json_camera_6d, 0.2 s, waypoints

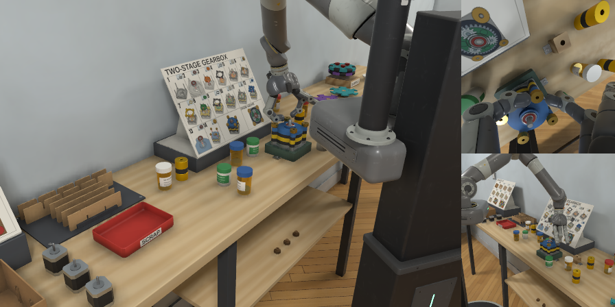R 205 -129 1503, 21 84 50, 92 -34 19, 24, tips 0 -25 158, 30 124 158, 0 23 160, -30 125 157. Base. Camera 647, 1 -90 -44
{"arm": {"position": [0.205, -0.129, 1.503], "rotation": [-0.327, -0.419, 0.847, 0.921, -0.342, 0.186], "gripper": 0.024, "thumb": [0.000, -0.025, 0.158], "index": [0.030, 0.124, 0.158], "middle": [0.000, 0.023, 0.160], "ring": [-0.030, 0.125, 0.157]}, "base": [0.000, 0.000, 0.000]}

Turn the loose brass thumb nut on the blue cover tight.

{"arm": {"position": [0.205, -0.129, 1.503], "rotation": [-0.553, -0.373, 0.745, 0.813, -0.439, 0.383], "gripper": 0.024, "thumb": [0.000, -0.024, 0.157], "index": [0.030, 0.125, 0.157], "middle": [0.000, 0.023, 0.160], "ring": [-0.030, 0.125, 0.157]}, "base": [0.000, 0.000, 0.000]}
